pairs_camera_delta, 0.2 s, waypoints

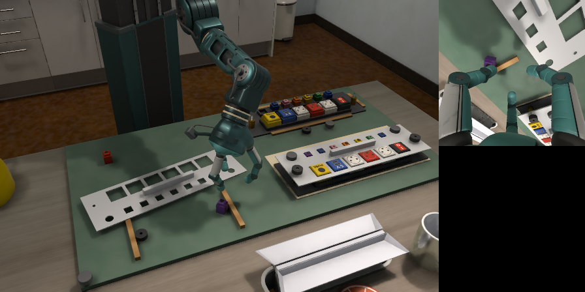R 28 73 937, 2 79 61, 62 -49 62, 62, tips 0 -39 152, 34 19 152, -34 20 152. Base. Camera 1457, -1 -79 -61

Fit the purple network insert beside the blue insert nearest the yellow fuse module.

position x=-17 y=+30 z=-34 rotation rx=-0.4 ry=+10.0 rz=+8.3 grip=+1 thumb thumb_x=+0 thumb_y=+0 thumb_z=+0 index index_x=+0 index_y=+0 index_z=+0 middle middle_x=+0 middle_y=+0 middle_z=+0 | base forward=+0 left=+0 turn_left=+0.0
